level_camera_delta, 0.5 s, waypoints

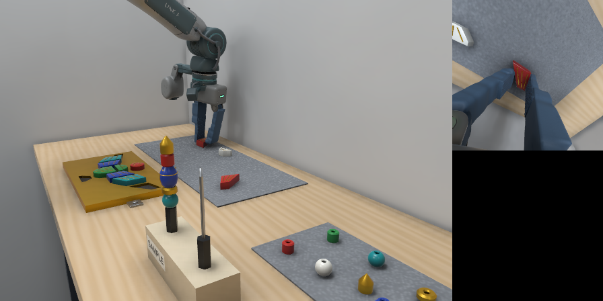R -72 251 988, -10 99 7, -79 -12 60, 26. Base. Camera 269, -1 28 96, 100 2 0

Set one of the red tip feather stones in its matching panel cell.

R495477480500513500494 B500500500
